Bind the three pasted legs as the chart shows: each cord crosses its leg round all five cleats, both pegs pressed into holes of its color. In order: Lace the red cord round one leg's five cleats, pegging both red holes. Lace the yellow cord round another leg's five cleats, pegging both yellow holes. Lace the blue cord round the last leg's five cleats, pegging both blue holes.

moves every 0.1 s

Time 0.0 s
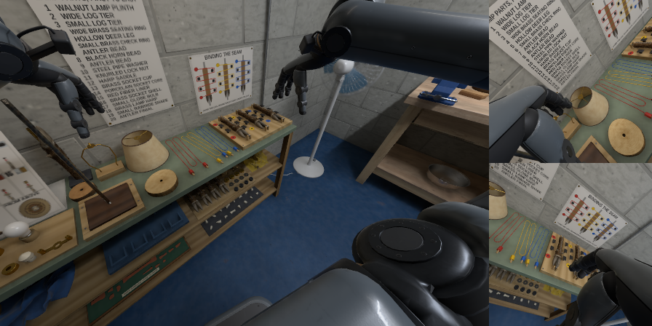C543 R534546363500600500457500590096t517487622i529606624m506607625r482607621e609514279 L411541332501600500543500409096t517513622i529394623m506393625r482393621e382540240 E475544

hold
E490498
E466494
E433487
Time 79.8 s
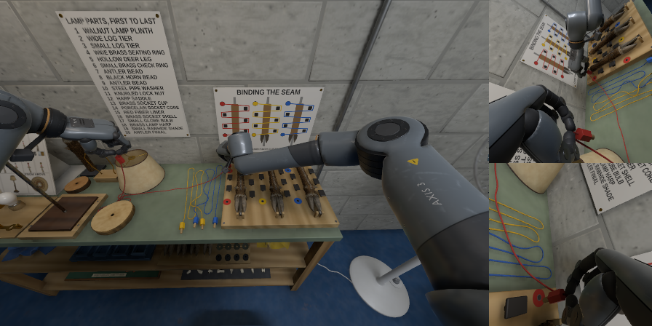C540 R485611385519591537424490564000t517537608i524551609m506544569r487541562e567538306 L406565345488594533419510442000t518462607i524448609m506456569r487459561e379574245 E500540

L495451511509495503500
L495452510510495502500
L496452510510495502500
L496451511510494502500
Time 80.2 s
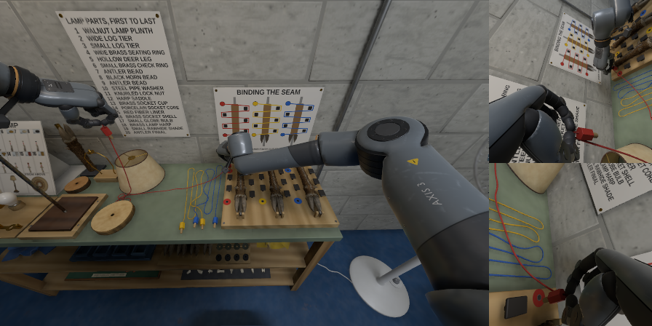C540 R485611385519591537424490564000t517537608i524551609m506544569r487541562e567538306 L404544350482588545423516438000t518462607i524448609m506456569r487459561e378565251 E500540

L496451511510494502500
L496452511510495503500
L494452510510495503500
L492451509510494502500
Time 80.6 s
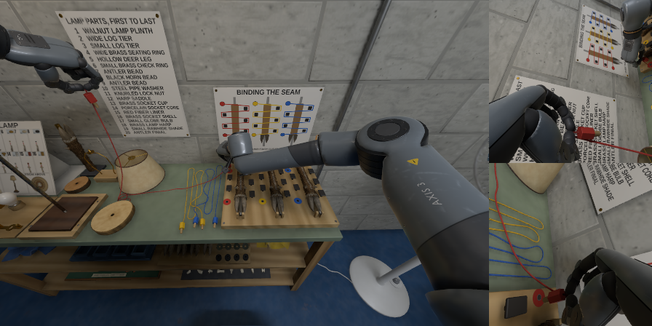C540 R485611385519591537424490564000t517537608i524551609m506544569r487541562e567538306 L401522354474580555428522434000t518462607i524448609m506456569r487459561e378554255 E500540

L488452506510494502500
L483454502511493503500
L477457498511493503500
L472459495511493503500
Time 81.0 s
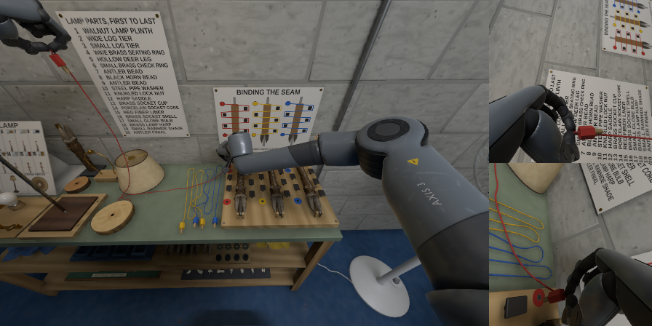C540 R485611385519591537424490564000t517537608i524551609m506544569r487541562e567538306 L392502355466570563434529431000t518462607i524448609m506456569r487459561e378545257 E500540

L469460493510492503500
L469461491510492503500
L470462489510493503500e499488491
L470463486510492502500
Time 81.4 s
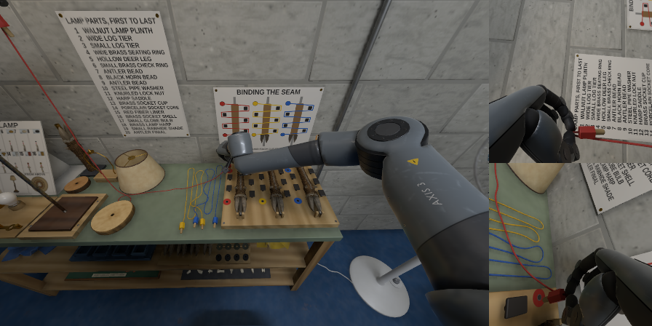C540 R485611385519591537424490564000t517537608i524551609m506544569r487541562e567538306 L378485351456559568440537429000t518462607i524448609m506456569r487459561e378539254 E500540

L470464484510492502500
L470464482510492503500
L470465481509492503500
L471465479509492503500
